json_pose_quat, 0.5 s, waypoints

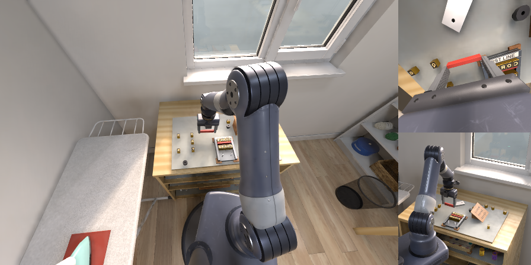R 473 249 76, 0 0 -100, 29 -96 0, 79. Base. Head 15 55. Camera 11 174 724, 55 15 -82, 26 -97 0
{"arm": {"position": [0.473, 0.249, 0.076], "rotation": [0.000, -0.989, -0.149, 0.001], "gripper": 0.079}, "base": [0.000, 0.000, 0.000], "head": [0.260, 0.958]}

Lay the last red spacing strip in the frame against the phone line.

{"arm": {"position": [0.402, 0.134, 0.082], "rotation": [-0.001, -0.985, -0.172, 0.003], "gripper": 0.070}}
